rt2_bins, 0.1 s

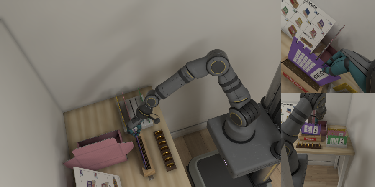R 527 -123 971, 5 20 -98, 100 1 5, 0, tips 13 33 105, 17 44 106, 3 44 105. Base. Camera 544 518 2195, -7 -57 -82, -95 29 -12

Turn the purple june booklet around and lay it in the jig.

0 129 127 125 128 128 128 255 128 128 128 128 128 128 128 128 128 128 128 128
